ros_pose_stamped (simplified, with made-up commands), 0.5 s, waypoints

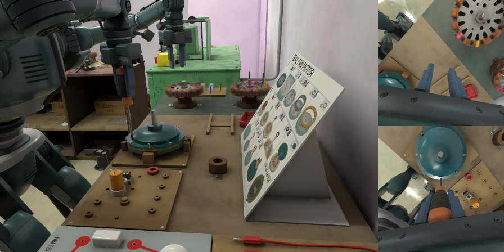R 333 -4 192, 0 0 -100, 85 -53 0, 29. L 407 349 196, 0 0 -100, 82 58 0, 30. Base. Camera 616 -747 386, -15 92 -36, 99 14 -5
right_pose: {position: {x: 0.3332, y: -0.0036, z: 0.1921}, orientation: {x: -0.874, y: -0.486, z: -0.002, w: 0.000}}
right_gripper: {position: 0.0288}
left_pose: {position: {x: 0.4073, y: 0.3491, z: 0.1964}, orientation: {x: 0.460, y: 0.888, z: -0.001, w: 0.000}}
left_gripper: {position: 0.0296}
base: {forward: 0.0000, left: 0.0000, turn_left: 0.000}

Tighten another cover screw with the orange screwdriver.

right_pose: {position: {x: 0.3328, y: -0.0031, z: 0.1919}, orientation: {x: -0.482, y: -0.876, z: 0.002, w: 0.001}}
right_gripper: {position: 0.0000}
left_pose: {position: {x: 0.4071, y: 0.3491, z: 0.1964}, orientation: {x: 0.459, y: 0.888, z: 0.000, w: 0.000}}
